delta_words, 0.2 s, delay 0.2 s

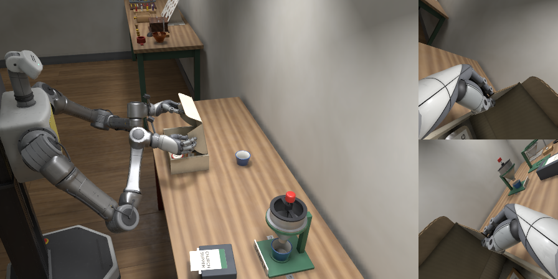R -61 859 1313, 76 21 61, 61 7 -79, 0, tips 17 41 134, 24 56 136, 7 57 136, -11 57 131. L -117 859 1571, 95 21 -24, -23 -7 -97, 0, tips 17 -41 134, 25 -57 135, 7 -58 135, -11 -58 131. Base. Camera 1832, 1 55 84, 100 -1 0

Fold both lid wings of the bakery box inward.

R left 29 down 32 away 4 tipaway 2 tipright 1 open 1t500513496i499493497m499494497r500500500 L left 25 down 32 near 17 tipnear 2 tipright 1t500488496i498508496m499507497r500501499 B500500500
